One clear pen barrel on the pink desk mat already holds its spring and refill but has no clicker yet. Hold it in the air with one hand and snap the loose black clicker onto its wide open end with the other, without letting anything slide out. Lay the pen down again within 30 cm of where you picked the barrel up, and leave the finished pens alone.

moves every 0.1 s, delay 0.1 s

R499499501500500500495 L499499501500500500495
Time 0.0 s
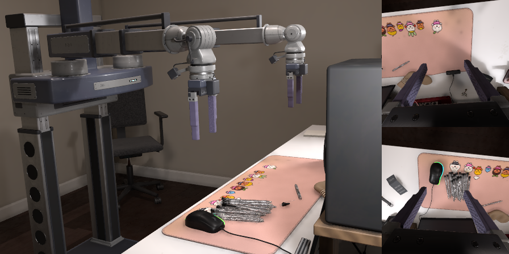C511 R506560527500600500551500586080e489497546 L589560634500600500551500586080e567497647

R502499501500499499500 L500499498499501500500
R506499501500498498489 L500499493498503499489
R511498502499496496500 L500499487496506498500
R516498503499494494485 L499498481495509497490
R521498504499491492500 L499498475493512496500
R526497505499489490494 L499497469491514495494
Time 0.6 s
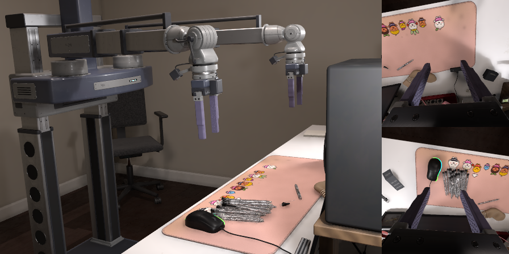C511 R510560527505600499547498588063e489497546 L589560629502600496557502582063e566497645

R528496505499489489500 L498496465490516495500
R529495506499489489494 L497495464490517495494
R529494507499488489500 L497494464490517495500
R530493508498488489494 L496493464489516495494
R529492508498488489500 L495492464489516495500
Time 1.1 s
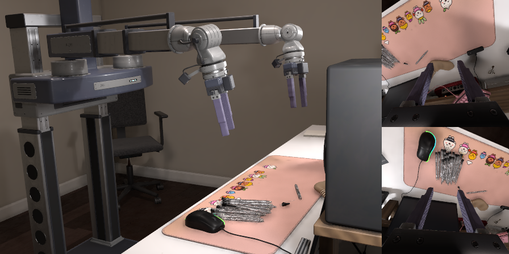C511 R523558530521598500529494595051e492497548 L588558613506598480577508564051e563497640

R529491508499488489494 L494491464489516495494
R528491508499488489500 L494490465490517495500
R528490509499488489494 L493490465490517495494
R528489510499489489500 L493489465490516495500
R528488510499489489500 L491488465489516495500
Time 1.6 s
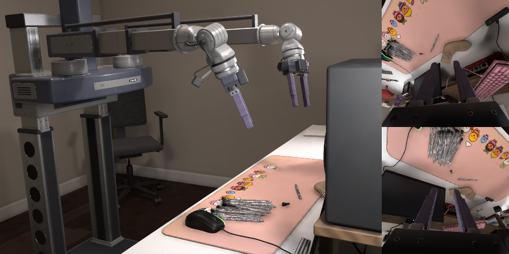C511 R538555533538592504508493599033e496497549 L585555595506592462592510538033e561497634

R527488511499488489500 L490487465489516495500
R526487512499488489500 L490487466489516495500
R526486512499488488500 L490487467490517495500
R526486512499488488500 L489486468490517495500
R523486511499489489500 L488487470490515495500
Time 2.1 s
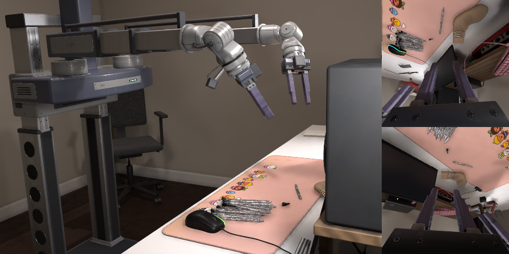C511 R550551538551585510489494599033e500497549 L581550580501585447599508514033e561497628

R519488511499491491500 L489488474491513496500
R515490509499493493500 L491490481493510497500
R511492507499495495500 L494492486495508497500
R507494504500497497500 L496494492497505498500
R502496502500498498500
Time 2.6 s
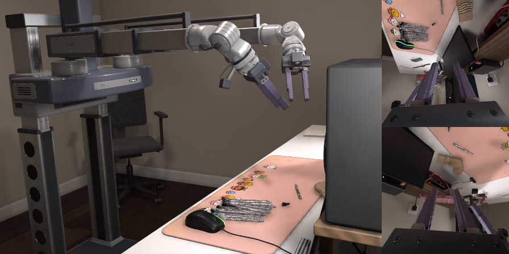C511 R560545542562577518473499596033e503497548 L576545567493577436599501490033e561497623

hold
L499498501
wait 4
R499498501
hold
hold
hold
R499500501 L499499501
R499503501e500505501 L499503501e500505500
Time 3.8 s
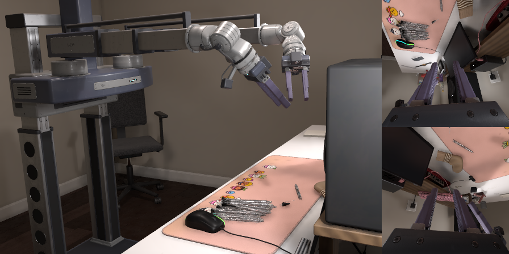C511 R561545543563576519471500596033e503497548 L576545566492576435599500488033e561497622

R499508501e500510501 L499508501e500510500
R500514501e500515500 L500513500e500515500
R500519501e500520500 L500518500e500520500
R500523501e501523501 L500523500e500523499
R499528501e502525501 L499528501e500525498
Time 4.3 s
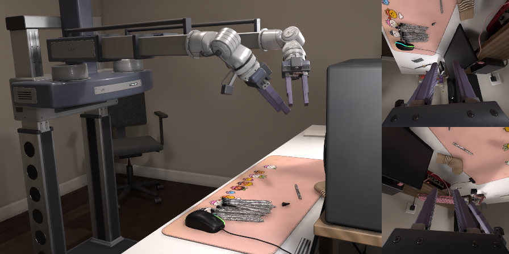C511 R561550543562576519471500596033e503502548 L576550566492576435599500488033e561502622

R499530501e503525501 L499530501e499525497
R499529501e503525501 L499529501499500500500e500525498
R499527501e501525500 L499527501e500525499
R499527501e501525500 L499527501e500525500
R499527501e501525500 L500527501e500525500
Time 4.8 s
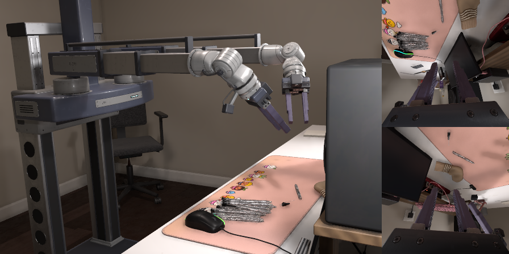C511 R561563543561577519471500596033e504515548 L576563566492577437599500488033e561515621

R500527500e501525500 L500527501e500525500
R500527501e501525500 L500527501e500525500
R500527501e500525500 L499526501e500525500
R499526501e500525500 L499526501e500525500
R499526500e500525500 L499526501e500525499
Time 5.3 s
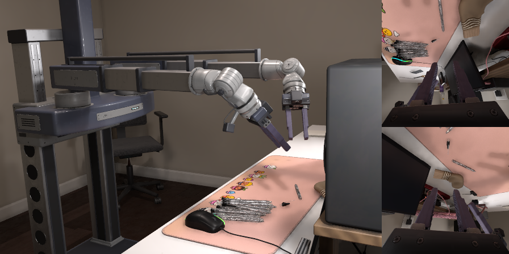C511 R561574543561577519471500596033e504527548 L576574566492577437599500488033e561527621

R499528500e501525500 L500528500e500525498
R499528501e501525500 L500528500e500525498
R500527501e501525501 L500527500e500525499
R500526501e500525500 L499526501e500525500
R500527501e500525500 L499527501e500525500
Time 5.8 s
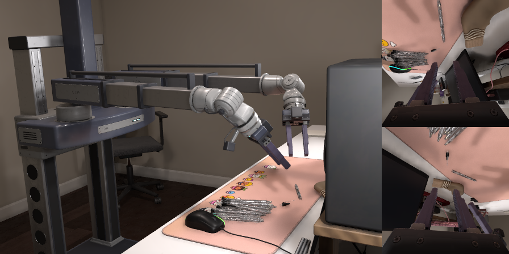C511 R561588543561577519471500596033e504540548 L576588566492577437599500488033e561540621

R499528501e501525500 L499528501e500525500
R499528500e500525500 L500527501e500525499
R499527500e500525500 L500527501e500525500
R499526500e500525500 L500526501e500525500
R499524501e498525500 L499524501e500525501
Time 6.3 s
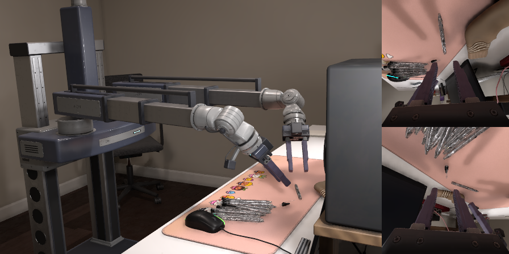C511 R561599543561577519471500596033e504552548 L576599566492577437599500488033e561552621

R500519501e497524500 L499519501e500524503
R500514501e498518500 L499514501e500518502
R500507500e499510500 L500507500e500510501
hold
hold
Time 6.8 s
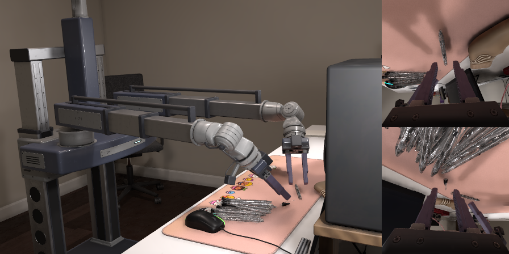C511 R561610543562576519471500596033e503562548 L576610566492576435599500488033e561562622

R499498501 L499498501
hold
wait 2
R500500501500499501500 L499500500501500500500
R500502501499498502500 L499502500502500500500
R500504501499497503500 L499503500503499500500
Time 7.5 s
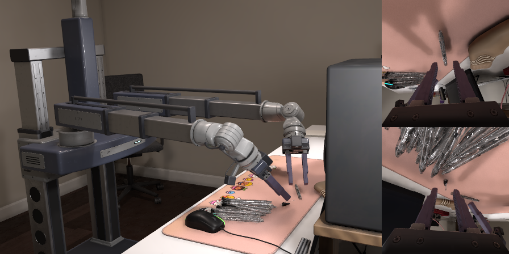C511 R561610543562576519470500596033e503562548 L576610566492576436599500488033e561562622

R499506501498497505500 L499506501505499499500
R499508501498498507487 L499508501507500499487
R500508501497499507500 L499509500508500499500
R500508501497499507500 L500508500508500499500
R500506501497499506500 L499506500507500499500
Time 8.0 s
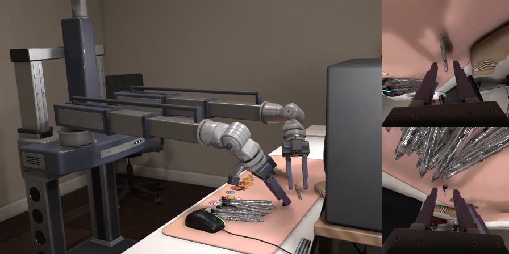C511 R561613543555581519467500594033e508562548 L576613566493582442599500488033e561562618

R500504500498499505500 L500504501505500499500
R500502500499500503500 L499502501
L499500501501500500500
hold
R499498501500500500480 L500498500500500500480
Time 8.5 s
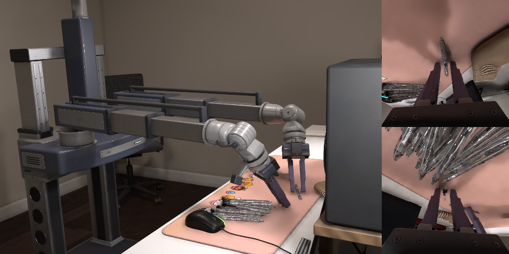C511 R561616543549586517466500594020e511562549 L576616566494585448599500488020e560562615

hold
hold
hold
hold
hold
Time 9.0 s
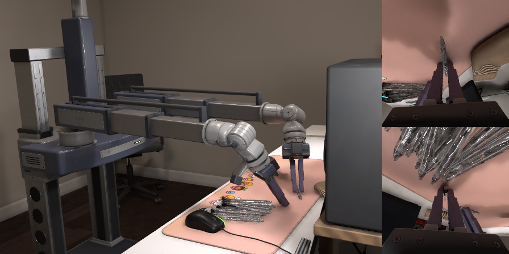C511 R561616543549585517466500594008e511562549 L576616565494585448599500488008e560562614

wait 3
L499498501
R500494500e501495500 L499494501e500495499
R500487500e501488500 L499487501e500488499
R499478501e499481500 L499478500e500481500
R499470501e497476500 L499471500e500476502
R499466501e496475499 L500467501e501475504
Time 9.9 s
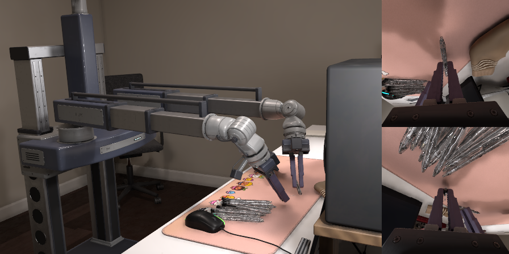C511 R561611543549585518466500594008e511558548 L576611565494585448599500488008e560558614

R500468500e497475499 L500468501e501475503
R500468501e499475500 L500468501e500475502
R500469501e499475500 L499469500e500475501
R499469501e499475500 L499469501e500475500
R499472501e501475500 L499472501e500475499
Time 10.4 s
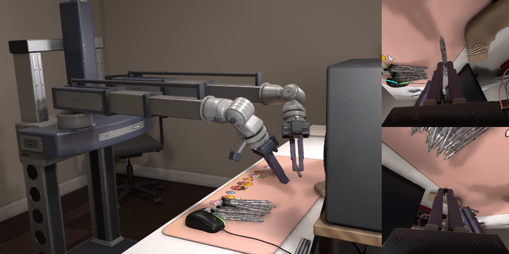C511 R561598543550585518466500594008e510546548 L576598566494585447599500488008e560546615

R499477501e504476501 L500477501e500476496
R500486501e503485501 L500486500e500485496
hold
hold
hold
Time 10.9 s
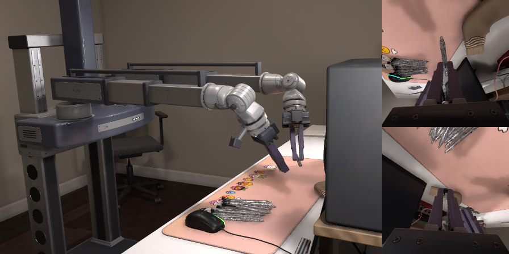C511 R561591543549586517466500594008e511537549 L576591565494586449599500488008e560537614

hold
R498498500499497499500 L499498501500501500500
R496497500498494499500 L498498501500503499500
R495497500497490498500 L498498501499505499500
R494497501496487497500 L497497500499507498500
R493497501495484496500 L498498500499509498500
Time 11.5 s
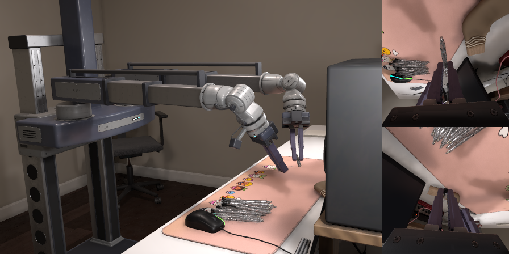C511 R560591543549585519460502592008e511537548 L575591565493586449599499485008e561537614

R493497502494483496500 L497497500499511497500
R493497502494483496500 L497497500499512497500
R494497503495484496500 L496497500499512497500
R495497503496485496500 L496498500499511498500
R497498503496487497500 L496498499499511498500
